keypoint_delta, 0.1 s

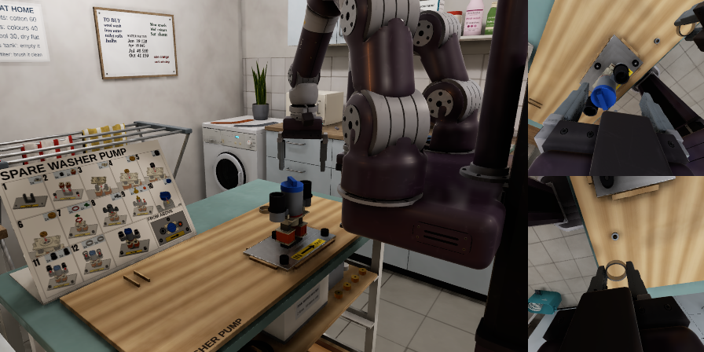R 259 381 1056, 0 100 -1, -78 1 63, 37. L 95 258 942, 0 100 0, 99 0 -17, 94. Base. Camera 482, 0 29 96, 100 1 0

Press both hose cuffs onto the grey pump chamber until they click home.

R500500500490500508510500492 L491496492502499533501500462 B500500500
